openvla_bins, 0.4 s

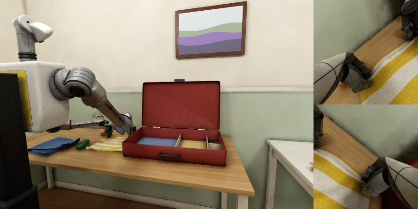R -230 290 1486, 2 99 15, 24 -15 96, 10, tips 16 36 135, 25 63 136, 6 62 136, -11 62 131. L -436 288 1535, 3 99 15, -32 15 -93, 11, tips 16 -36 134, 25 -63 136, 7 -63 135, -12 -62 131. Base. Camera 509, -2 -99 -14

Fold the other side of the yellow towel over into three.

128 128 128 128 127 128 0 129 133 129 128 122 128 128 123 128 128 123 128 128 128 128 128 128 128 0 129 124 128 128 133 128 128 133 128 128 133 128 128 128 128
